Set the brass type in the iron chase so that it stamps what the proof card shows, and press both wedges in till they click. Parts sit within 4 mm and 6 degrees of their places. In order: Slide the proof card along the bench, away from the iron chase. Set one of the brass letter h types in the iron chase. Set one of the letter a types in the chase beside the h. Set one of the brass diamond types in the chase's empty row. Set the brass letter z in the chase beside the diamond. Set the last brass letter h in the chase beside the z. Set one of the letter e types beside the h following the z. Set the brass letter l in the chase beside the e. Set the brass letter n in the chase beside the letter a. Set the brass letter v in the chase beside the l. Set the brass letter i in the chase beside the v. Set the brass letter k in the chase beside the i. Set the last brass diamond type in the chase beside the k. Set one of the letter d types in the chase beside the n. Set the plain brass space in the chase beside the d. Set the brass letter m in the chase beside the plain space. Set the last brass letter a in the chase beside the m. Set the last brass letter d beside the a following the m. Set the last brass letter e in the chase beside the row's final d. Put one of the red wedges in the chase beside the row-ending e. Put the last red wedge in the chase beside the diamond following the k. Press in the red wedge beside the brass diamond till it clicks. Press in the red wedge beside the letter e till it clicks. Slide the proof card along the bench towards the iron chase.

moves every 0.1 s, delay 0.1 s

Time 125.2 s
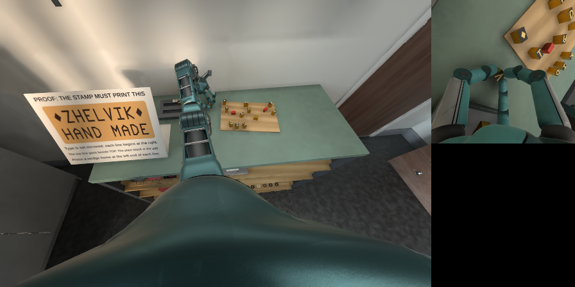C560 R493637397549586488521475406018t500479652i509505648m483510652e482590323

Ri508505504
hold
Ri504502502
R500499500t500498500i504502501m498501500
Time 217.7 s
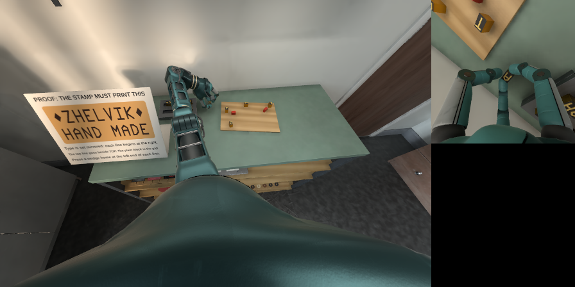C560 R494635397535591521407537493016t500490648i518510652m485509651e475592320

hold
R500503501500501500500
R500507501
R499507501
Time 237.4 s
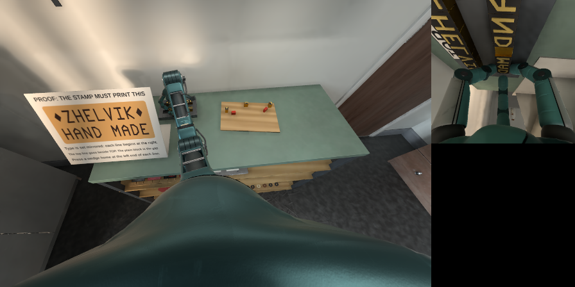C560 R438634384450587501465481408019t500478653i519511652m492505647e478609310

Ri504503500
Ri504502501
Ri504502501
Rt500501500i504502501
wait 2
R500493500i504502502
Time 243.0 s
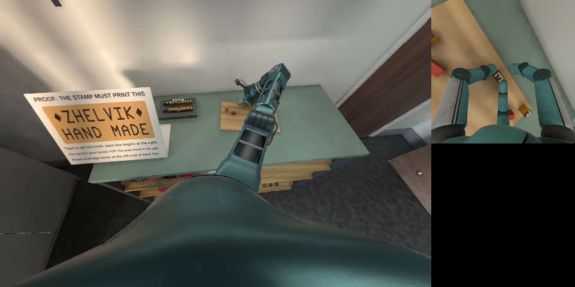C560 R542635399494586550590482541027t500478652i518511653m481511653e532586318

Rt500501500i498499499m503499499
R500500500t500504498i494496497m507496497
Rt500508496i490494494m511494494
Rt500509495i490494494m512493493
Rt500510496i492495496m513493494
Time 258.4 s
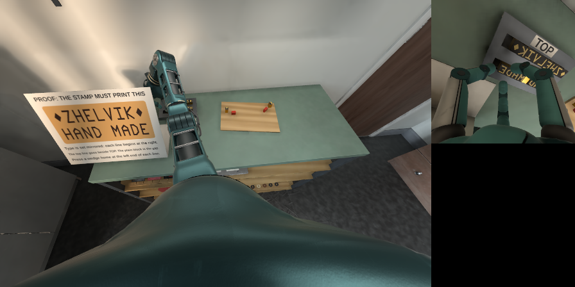C560 R437628384500600507600499504033t500475652i521512652m478513653e473590320

R548493505499522497500
R554496505499526497500
R557499503500529498500
R558500502501530499500
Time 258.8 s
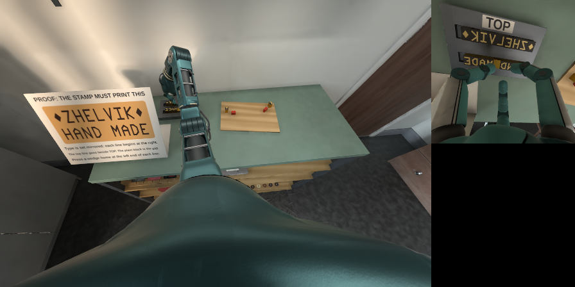C560 R457625386506600505596496471032t500475652i521512652m478512652e481595320

R558502502502530500500
R558502501503531501500
R558502500504531501500
R558502499505531502500
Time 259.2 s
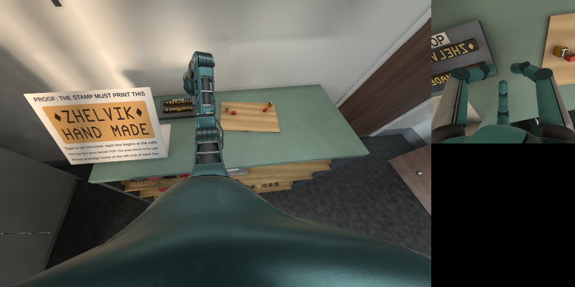C560 R482625386507600506573499432032t500475652i521512652m478512652e492603317

R557502498506530503500
R557502497507530503500
R554501497508528503500
R549500496508525503500
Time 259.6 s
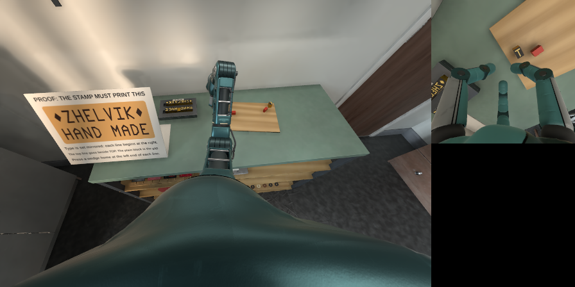C560 R506626385506599512537509407032t500475652i521512652m479512652e503611311

R541502496507521502500
R532505496506517502500
R520509497504511501500
R509511499
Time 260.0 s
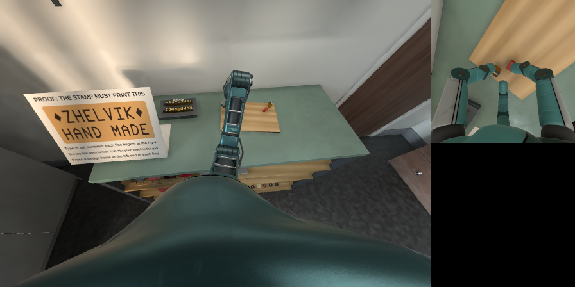C560 R522627384506598520509519402032t500475652i521512652m479512652e509616306

R502510500
hold
hold
hold
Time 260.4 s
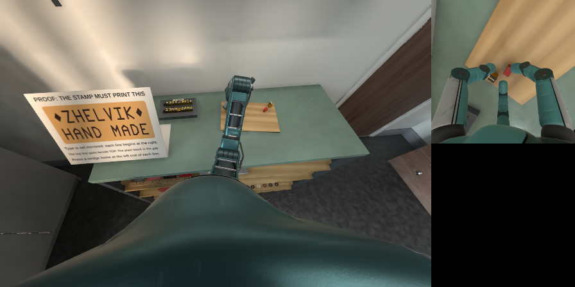C560 R523630384507598520507520402032t500475652i521512652m479512652e510618304

R500504500501499500500
R499508501501498499500
R499511500500498499500
R499510500
R500509500
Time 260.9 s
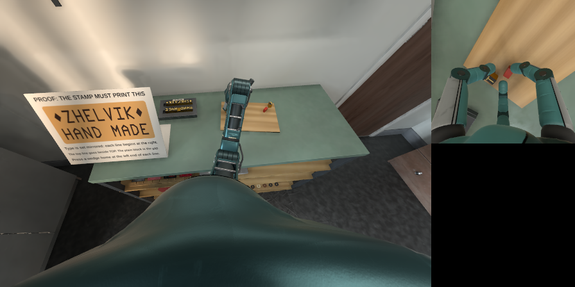C560 R523633384507597521509521403032t500475652i521512652m479512652e509619302

R501508500t500503500i498499500m502499500
R500506500t500505500i496497500m504498500
R500503500
R500501500t500505500i496497500m504498500
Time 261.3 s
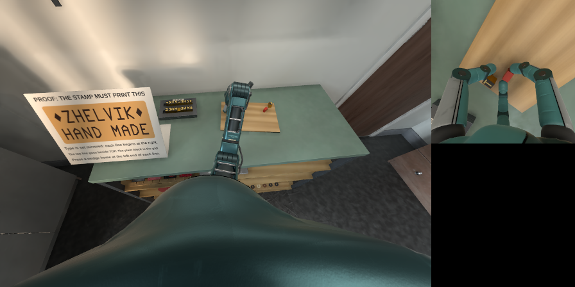C560 R523636384507597521509520403029t500478652i520511653m480512652e509621301

Rt500501500i499499500m501500500
Rt500503499i495497498m504497498
Rt500505497i490494495m509495496
Rt500509495i486492492m513492493
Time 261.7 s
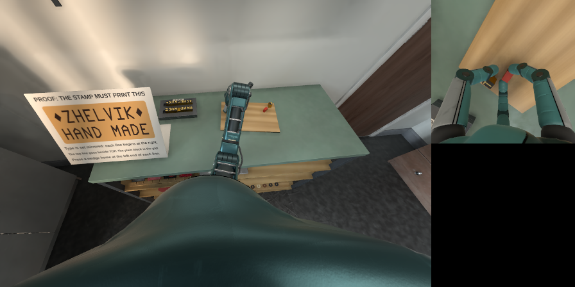C560 R523637384507597521509521403023t500482652i518510653m481511652e509621301

hold
Rt500504498
hold
hold
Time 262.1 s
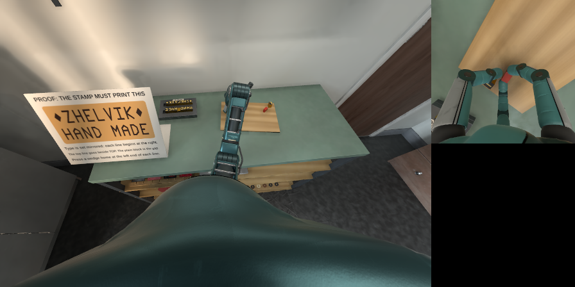C560 R523637384507597521509520403016t500490648i515509651m482510652e509621301

R500497500
R500493500
R500485500
R498479500500499500500
R491475501499495500500
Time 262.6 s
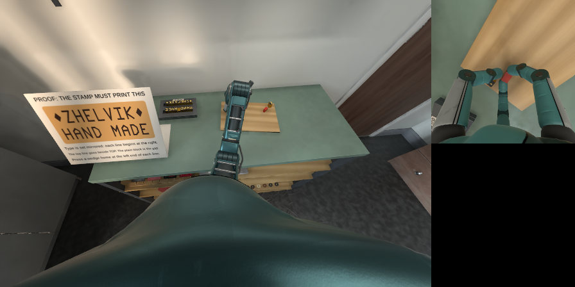C560 R523634384507597521509521403016t500490648i515509651m482510652e509620302

R481475503498490499500
R465480505496482499500
R451487506495475498500
R443493505494470498500
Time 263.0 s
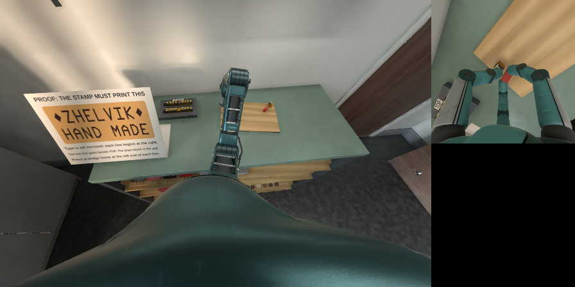C560 R515624385505598519524518404016t500490648i515509651m482510652e508614308

R441496504494469498500
R441497502495469499500
R441498501496468500500
R441499500497469501500
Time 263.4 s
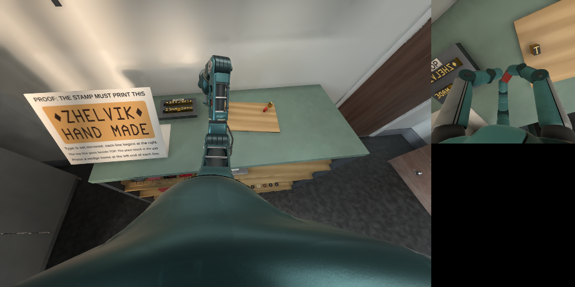C560 R491622387502599513563509423016t500490648i515509651m482510652e499608314

R441499499498469502500
R441499498500470503500
R442500497500471504500
R442501496501472505500
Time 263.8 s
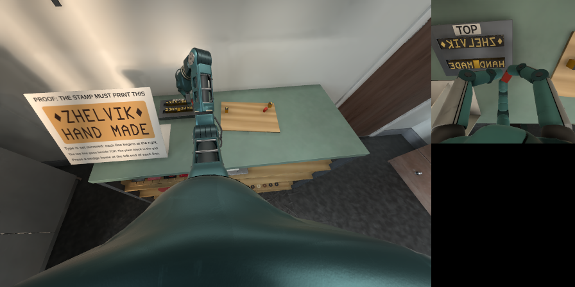C560 R465622386495599509591508458016t500490648i515509651m482510652e490601318

R443501495502474506500
R448501495502477506500
R454503495502481506500
R464506495502486506500
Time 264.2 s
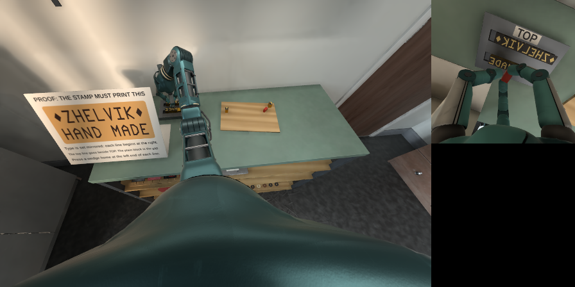C560 R441622385485599507599515496016t500490648i515509651m482510652e481594320

R474510496501490505500
R486512498
R495512499500498501500
R500507500
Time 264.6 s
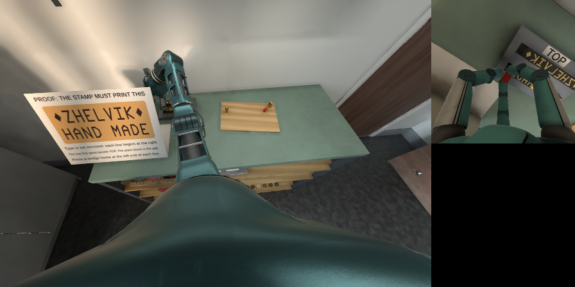C560 R429626383478597506597521511016t500490648i515509651m482510652e476592321

hold
R501500500
hold
R500501500
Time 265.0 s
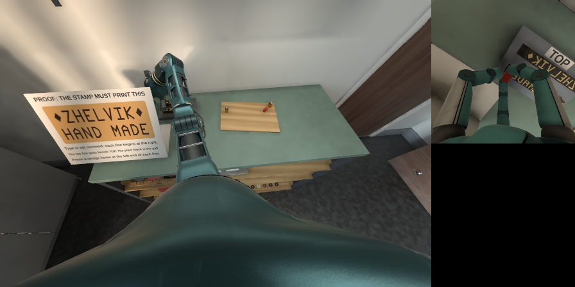C560 R429628383478597506597521512016t500490648i515509651m482510652e476592320

R501505500501501500500
R501509500
R501511500501501499500
R500509500
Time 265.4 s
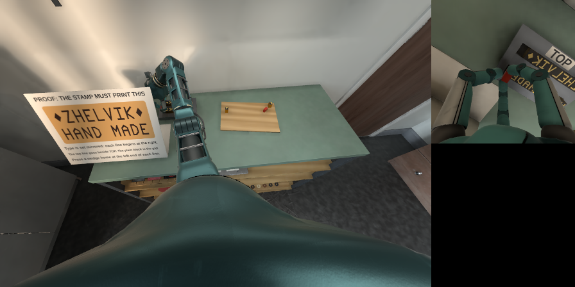C560 R429630383478597507597521511016t500490648i515509651m482510652e477594319

R500508500
R500507500
R500505500
R500503500
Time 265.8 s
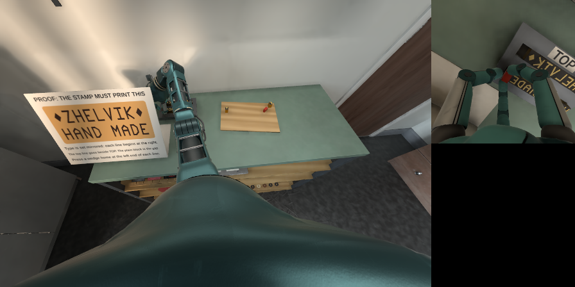C560 R430633383479597508597520511016t500490648i515509651m482510652e477595319

R501503500
hold
hold
R500501500
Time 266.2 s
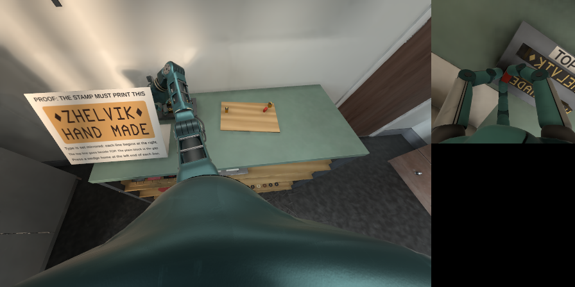C560 R430634383479597508597520511015t500490648i515509651m482510652e477596319

hold
hold
Rt500499500i490495495m512493494
Rt500493502i497498498m506497497
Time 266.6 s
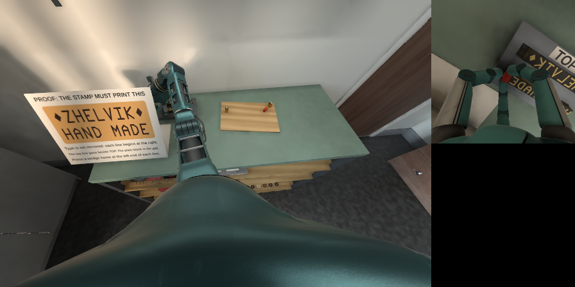C560 R430634383479597508597520511015t500490648i515509651m482510652e477596318

Rt500488504i504502501m499500500
Rt500487504i506503501m497502500
Ri505503501m497502501
Ri504502501m496502501
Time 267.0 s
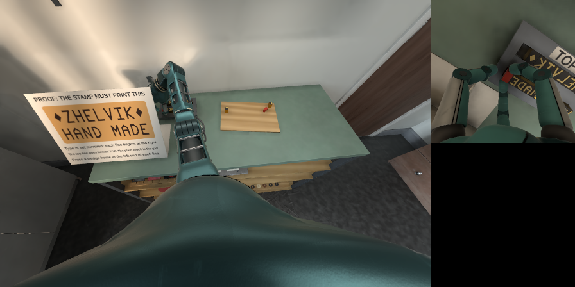C560 R430635383479597508597520511027t500478652i519511652m481511652e477596318

hold
Ri500500501
R500500500i499500500m497502501
hold
Rm497502501
R500496500
R500488500
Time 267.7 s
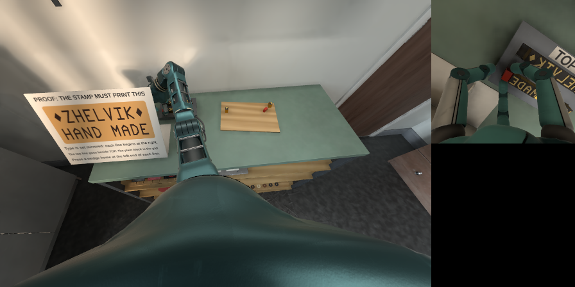C560 R430634383479597507597520511032t500476652i521512653m479512652e477596319

R504482503502498500500m500500501
R511481508507494499500m501499500
R520484514512489497500
R529489520518485495500
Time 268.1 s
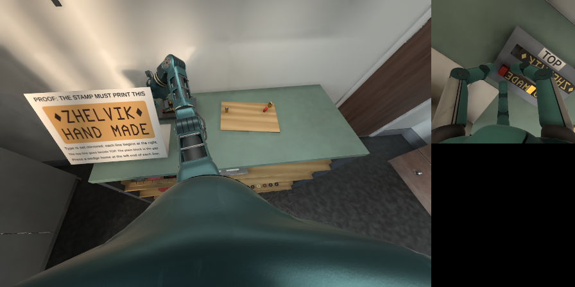C560 R433628385479597513597518518033t500476652i521512653m478513653e477594320

R536492525522481493500
R541495526524478492500
R543496526524477491500
R544498524524477491500
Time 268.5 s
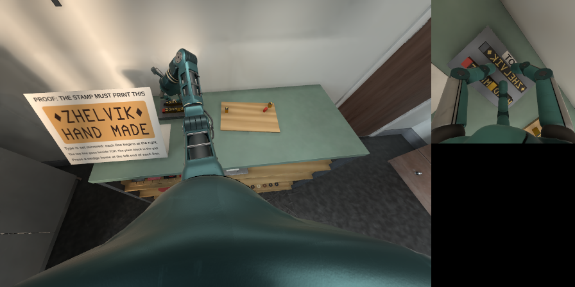C560 R448624396482591538588498547033t500476652i521512653m478513653e484594321

R544498522524478490500
R545499520523478490500
R545500518521478489500
R544500515521478488500
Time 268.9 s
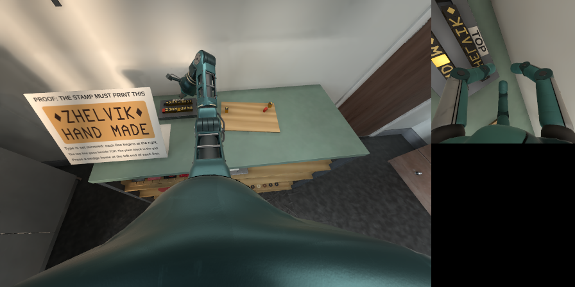C560 R467623406478577560567467567033t500476652i521512653m478513653e493596321

R544500512520479487500
R544499509519479487500
R544499506517478486500
R544499503516478485500
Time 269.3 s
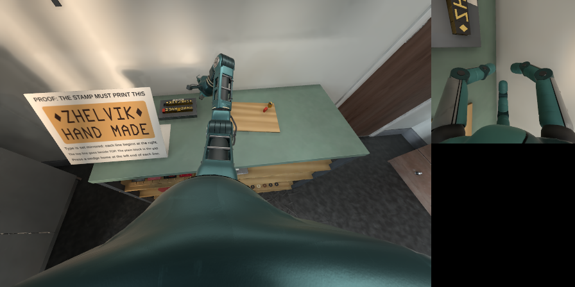C560 R486623411469563572536438570033t500476652i521512653m478513653e503598320

R544498500515478484500
R544498497514477483500
R544498494513477482500
R544498492512477482500
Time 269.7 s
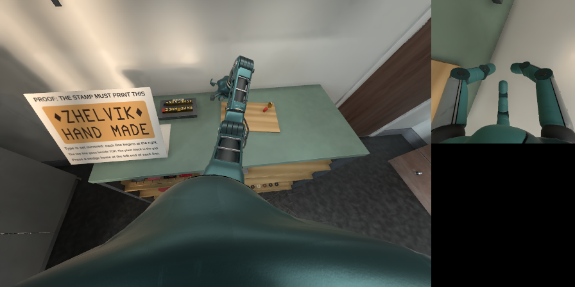C560 R505622410459556572497420560033t500476652i521512653m478513653e513598319

R544499490511476481500
R545500488510476481500
R545501487510475480500
R545501485509475479500
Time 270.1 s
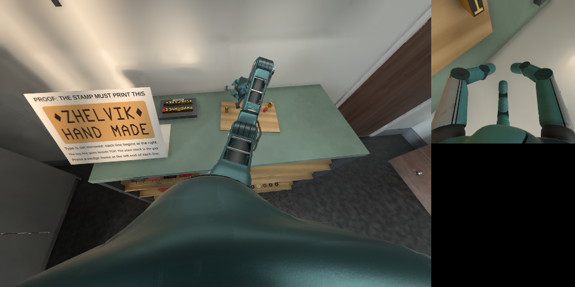C560 R523622405450557565457418539033t500476652i521512653m478513653e522597317

R545501484508475478500
R545502483508474477500
R545503483506474476500
R544503483505475475500
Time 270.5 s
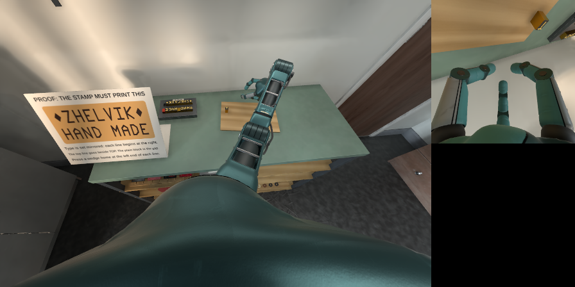C560 R542623398448567553424435507033t500476652i521512653m478513653e531596314

R541503483503476476500
R537504484502478478500
R532504487501482481500
R526506490500486484500
